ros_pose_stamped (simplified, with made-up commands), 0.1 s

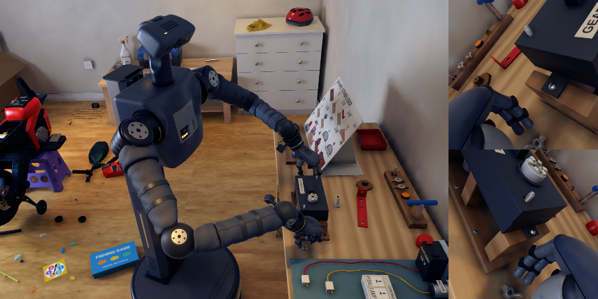R 578 -82 37, 0 0 -100, 55 83 0, 25, tips 15 27 125, 23 67 125, 6 66 125, -10 41 66, -22 39 59. L 498 254 37, 0 0 -100, -100 7 0, 25, tips 15 -27 124, 24 -67 125, 6 -67 125, -10 -40 66, -21 -39 59. Base. Camera 744 -943 990, -38 74 -56, 90 42 -6
right_pose: {position: {x: 0.5779, y: -0.0817, z: 0.0371}, orientation: {x: -0.289, y: -0.957, z: 0.001, w: 0.000}}
right_gripper: {position: 0.0248}
right_thumb: {thumb_x: 0.0151, thumb_y: 0.0269, thumb_z: 0.1249}
right_index: {index_x: 0.0234, index_y: 0.0670, index_z: 0.1251}
right_middle: {middle_x: 0.0060, middle_y: 0.0663, middle_z: 0.1251}
right_ring: {ring_x: -0.0100, ring_y: 0.0406, ring_z: 0.0656}
right_little: {little_x: -0.0217, little_y: 0.0392, little_z: 0.0593}
left_pose: {position: {x: 0.4981, y: 0.2539, z: 0.0373}, orientation: {x: 0.682, y: -0.731, z: -0.002, w: 0.001}}
left_gripper: {position: 0.0246}
left_thumb: {thumb_x: 0.0151, thumb_y: -0.0271, thumb_z: 0.1243}
left_index: {index_x: 0.0237, index_y: -0.0666, index_z: 0.1252}
left_middle: {middle_x: 0.0064, middle_y: -0.0668, middle_z: 0.1252}
left_ring: {ring_x: -0.0100, ring_y: -0.0404, ring_z: 0.0664}
left_little: {little_x: -0.0212, little_y: -0.0394, little_z: 0.0591}
base: {forward: 0.0000, left: 0.0000, turn_left: 0.000}

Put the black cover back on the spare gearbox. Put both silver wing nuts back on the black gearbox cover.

right_pose: {position: {x: 0.5780, y: -0.0813, z: 0.0236}, orientation: {x: -0.273, y: -0.962, z: 0.001, w: 0.001}}
right_gripper: {position: 0.0243}
right_thumb: {thumb_x: 0.0152, thumb_y: 0.0269, thumb_z: 0.1249}
right_index: {index_x: 0.0234, index_y: 0.0663, index_z: 0.1251}
right_middle: {middle_x: 0.0060, middle_y: 0.0664, middle_z: 0.1251}
right_ring: {ring_x: -0.0100, ring_y: 0.0406, ring_z: 0.0658}
right_little: {little_x: -0.0214, little_y: 0.0392, little_z: 0.0594}
left_pose: {position: {x: 0.4980, y: 0.2535, z: 0.0239}, orientation: {x: 0.684, y: -0.729, z: -0.001, w: 0.001}}
left_thumb: {thumb_x: 0.0145, thumb_y: -0.0272, thumb_z: 0.1242}
left_index: {index_x: 0.0236, index_y: -0.0670, index_z: 0.1249}
left_middle: {middle_x: 0.0064, middle_y: -0.0671, middle_z: 0.1247}
left_ring: {ring_x: -0.0100, ring_y: -0.0404, ring_z: 0.0666}
left_little: {little_x: -0.0216, little_y: -0.0394, little_z: 0.0584}
